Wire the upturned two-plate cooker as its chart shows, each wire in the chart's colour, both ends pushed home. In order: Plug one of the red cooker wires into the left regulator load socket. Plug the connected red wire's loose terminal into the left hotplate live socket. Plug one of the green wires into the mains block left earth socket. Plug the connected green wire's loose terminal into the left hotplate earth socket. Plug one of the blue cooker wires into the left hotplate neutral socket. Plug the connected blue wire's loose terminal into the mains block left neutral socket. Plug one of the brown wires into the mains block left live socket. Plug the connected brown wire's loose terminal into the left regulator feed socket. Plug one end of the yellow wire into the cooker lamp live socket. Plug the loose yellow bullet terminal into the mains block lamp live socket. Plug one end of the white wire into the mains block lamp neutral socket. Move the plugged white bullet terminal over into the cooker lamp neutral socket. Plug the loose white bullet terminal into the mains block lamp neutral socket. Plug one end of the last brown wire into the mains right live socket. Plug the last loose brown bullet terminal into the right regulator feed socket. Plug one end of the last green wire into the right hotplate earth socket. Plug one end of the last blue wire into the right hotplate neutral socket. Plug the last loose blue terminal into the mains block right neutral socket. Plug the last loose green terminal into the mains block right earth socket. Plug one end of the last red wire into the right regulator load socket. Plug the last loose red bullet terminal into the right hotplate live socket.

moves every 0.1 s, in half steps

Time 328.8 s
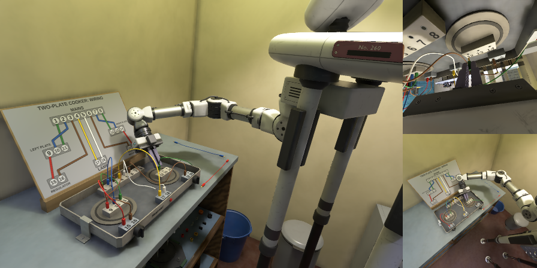C520 R467610455552571452567500574007e522559510

hold
R500502500
R500504500
R500508500
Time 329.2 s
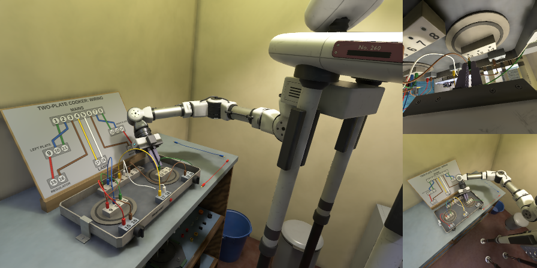C520 R467610455552571452567500574007e522559510

R500508500
R500508500
R500510500
R500512500
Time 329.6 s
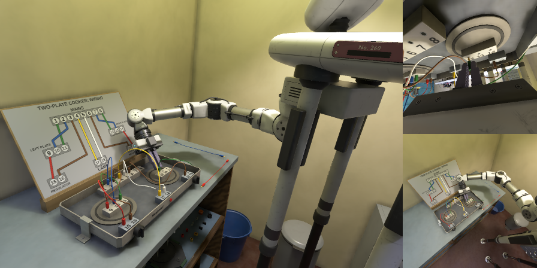C520 R467612455552571452567500574007e522560509

R500514500
R500514500
R500516500
R500520500
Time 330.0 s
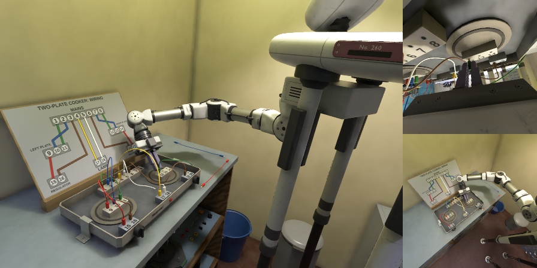C520 R467613455552570452567501574007e522561509

R500524500
R500526500
R500528500
R500528500
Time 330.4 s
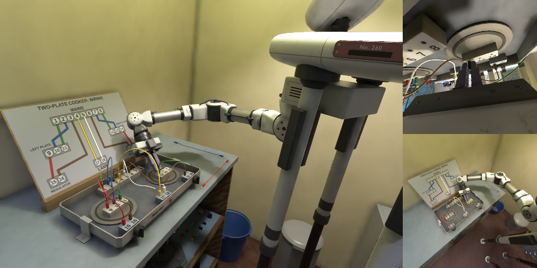C520 R467615455553570451567501574007e522563509

R498502500500500500500
R500502500502500500500
hold
hold
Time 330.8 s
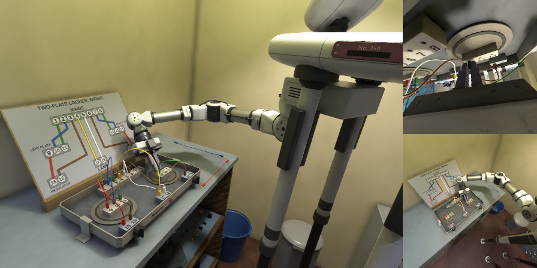C520 R467615455553570451567500574007e522563509

hold
hold
R500500500502500502500
R500498500
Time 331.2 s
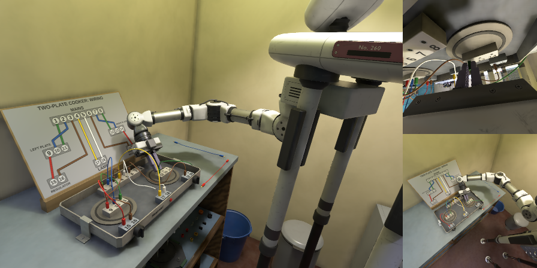C520 R467615455552571452567500574007e522563509

R500496500
hold
hold
R500500500
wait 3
R500500500500500500510
R500500500500500500509
hold
